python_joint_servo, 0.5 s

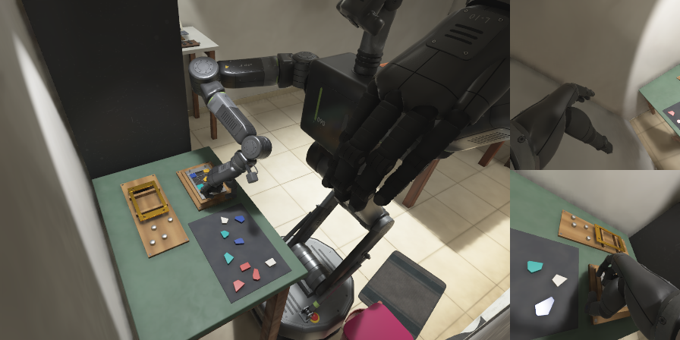R joints 89 25 -113 122 -135 96 -50, 394 -97 40, 2 -1 -100, 90 -44 3, 19, tips 17 23 107, 17 71 108, 7 44 74, -10 41 64, -21 39 59. L joints -17 139 45 58 122 -88 6, 456 401 577, 0 0 -100, -100 0 0, 96, tips 15 12 123, 21 -106 124, 4 -106 125, -13 -107 122, -28 -104 102. Torso joints 336. Base. Camera 689 528 756, -43 -63 -65, -85 52 6
right.servo_j([1.547, 0.441, -1.969, 2.133, -2.360, 1.668, -0.875])
right.gripper.move(0.019)
right.move_thumb(0.017, 0.023, 0.107)
right.move_index(0.017, 0.071, 0.108)
right.move_middle(0.007, 0.044, 0.074)
right.move_ring(-0.010, 0.041, 0.064)
right.move_little(-0.021, 0.039, 0.059)
left.servo_j([-0.301, 2.422, 0.781, 1.014, 2.134, -1.530, 0.103])
left.gripper.move(0.096)
left.move_thumb(0.015, 0.012, 0.123)
left.move_index(0.021, -0.106, 0.124)
left.move_middle(0.004, -0.106, 0.125)
left.move_ring(-0.013, -0.107, 0.122)
left.move_little(-0.028, -0.104, 0.102)
torso.move(0.336)
base.move(0.000, 0.000, 0.000)

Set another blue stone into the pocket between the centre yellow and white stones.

right.servo_j([1.517, 0.034, -1.961, 1.800, -1.948, 1.849, -0.325])
right.gripper.move(0.020)
right.move_middle(0.007, 0.044, 0.073)
right.move_ring(-0.010, 0.040, 0.067)
left.servo_j([-0.300, 2.419, 0.779, 1.028, 2.132, -1.523, 0.111])
torso.move(0.339)
